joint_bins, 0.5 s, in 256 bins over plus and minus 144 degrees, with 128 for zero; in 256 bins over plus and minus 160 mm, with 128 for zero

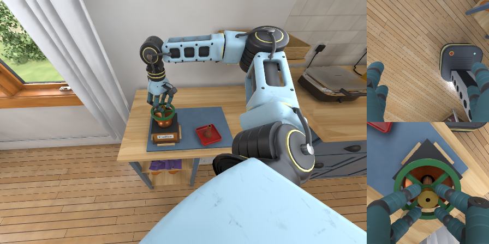R joints 121 61 -119 105 -76 85 127, 462 -288 999, 0 1 -100, -5 100 1, 17, tips 19 -16 131, 19 17 131, -19 17 131, -19 -17 131. L joints -55 84 76 128 -79 109 -56, 328 374 1045, 0 0 -100, 0 -100 0, 112, tips 19 66 131, 19 -66 131, -19 -66 131, -19 66 131. Torso joints 681. Base. Head -46 50. Camera 107 -55 1377, 45 -46 -76, -72 -70 0

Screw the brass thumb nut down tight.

125 129 131 128 127 129 72 38 128 128 128 128 127 128 128 128 128 128 128 128 128 128 128 128 128 128 128 255 128 128 128 128 128 128 128 128 128 128 128 128 128 128 128 128 128 128
